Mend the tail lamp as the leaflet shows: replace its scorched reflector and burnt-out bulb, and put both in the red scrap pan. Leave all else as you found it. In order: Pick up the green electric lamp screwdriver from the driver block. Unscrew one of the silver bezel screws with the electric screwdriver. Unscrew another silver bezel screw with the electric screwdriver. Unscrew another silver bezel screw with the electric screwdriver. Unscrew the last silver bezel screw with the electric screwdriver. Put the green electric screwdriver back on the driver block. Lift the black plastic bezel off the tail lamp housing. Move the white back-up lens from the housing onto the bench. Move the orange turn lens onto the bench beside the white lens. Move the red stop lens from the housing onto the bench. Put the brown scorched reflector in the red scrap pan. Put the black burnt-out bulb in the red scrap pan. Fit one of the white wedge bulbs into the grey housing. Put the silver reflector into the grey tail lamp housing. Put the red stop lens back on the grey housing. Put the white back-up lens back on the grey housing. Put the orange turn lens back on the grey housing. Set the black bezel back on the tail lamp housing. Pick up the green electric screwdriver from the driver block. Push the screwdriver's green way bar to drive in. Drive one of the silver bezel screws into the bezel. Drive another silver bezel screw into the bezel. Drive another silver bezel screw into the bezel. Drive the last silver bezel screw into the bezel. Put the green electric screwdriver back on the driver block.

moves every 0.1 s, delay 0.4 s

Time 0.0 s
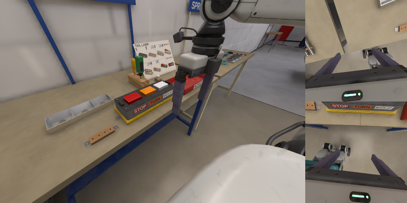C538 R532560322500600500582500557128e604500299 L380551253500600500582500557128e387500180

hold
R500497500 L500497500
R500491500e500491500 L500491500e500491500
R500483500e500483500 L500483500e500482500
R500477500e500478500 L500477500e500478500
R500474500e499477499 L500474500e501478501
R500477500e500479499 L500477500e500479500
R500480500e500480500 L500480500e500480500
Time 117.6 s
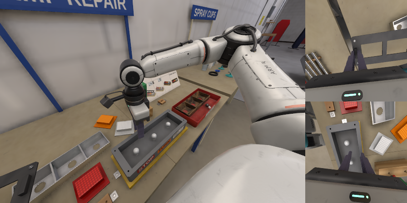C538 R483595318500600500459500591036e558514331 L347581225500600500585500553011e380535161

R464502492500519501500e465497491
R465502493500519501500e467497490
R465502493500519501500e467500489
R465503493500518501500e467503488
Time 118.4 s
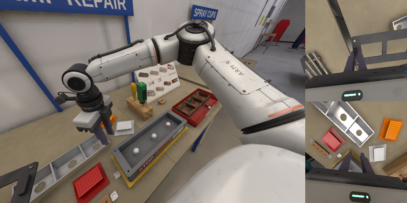C538 R451596311500600500517500599036e525511326 L347581225500600500585500553011e380535161

R467511494501518501500
R470512494501517501500
R478514496500515501500
R486514498500511501500
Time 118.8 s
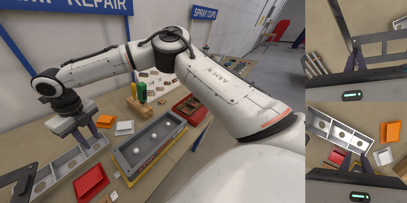C538 R436599308501600500544500590036e510514319 L347581225500600500585500553011e380535161

R494509499500506501500
hold
hold
hold
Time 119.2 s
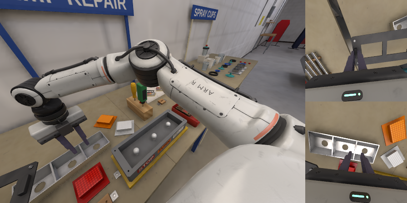C538 R425604306500600500565500576036e498520312 L347581225500600500585500553011e381535161

R500511500
R500523500
R500526499500499499500
R500522500e495511498
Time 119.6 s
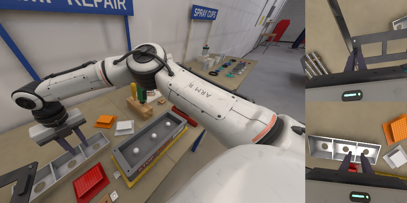C538 R423606306500600500567500574036e497522311 L347581225500600500585500553011e380535161

R500513500e498503498
R500504500
hold
R500500500500500500465
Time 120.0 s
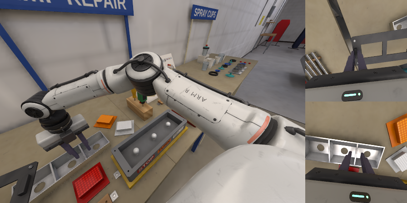C538 R423615306500600500567500574036e496526311 L347581225500600500585500553011e380535161

hold
hold
hold
hold
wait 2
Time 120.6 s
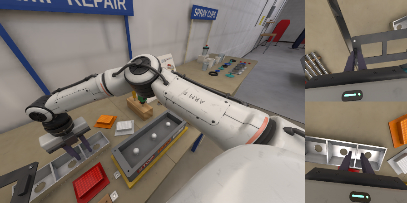C538 R423617306500600500567500574036e495528310 L347581225500600500585500553011e381535161

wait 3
R500492500 L493489493
R501484500 L486479486
R503474501 L484477484
R508468502500501500500 L486480486
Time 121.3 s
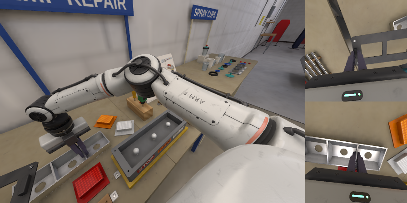C538 R423617306500600500567500574005e495528310 L347581225500600500585500553011e380535161

R519464505499502499500 L491487492
R530465508e528473515
R538471511499501499500e535473517
R544478512499501498500e539478518 L501500500
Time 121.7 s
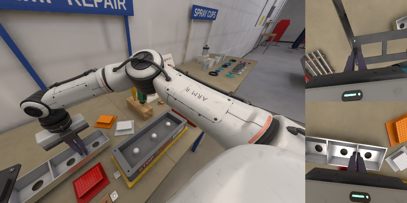C538 R424611306500600500567500574005e496524311 L342575221501600500585499553011e380534162

R547485512499501498500e541483518
R548489513499501498500e543486516
R549493514499502498500e544491515
R549495514499502498500e544494513
